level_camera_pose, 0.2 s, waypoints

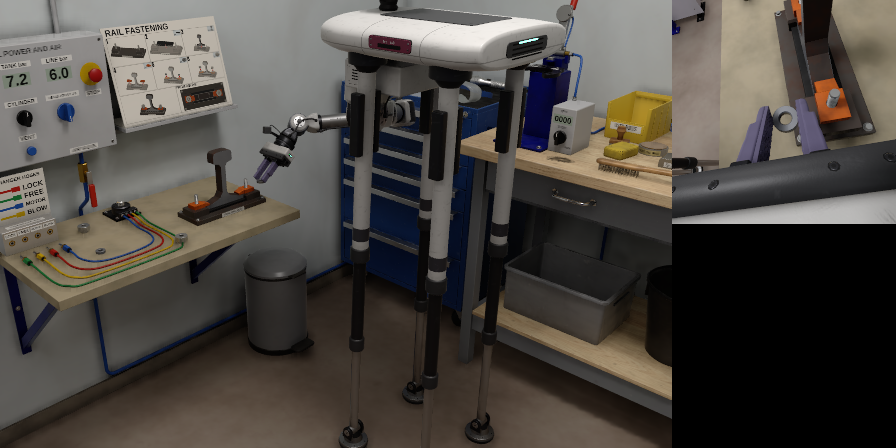R -248 784 2146, -53 64 -55, -72 0 69, 26. Base. Camera 880, 0 41 91, 100 0 0
R438696786447564445428500569026 B500500500

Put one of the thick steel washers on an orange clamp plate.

R433692795446564445428500570000
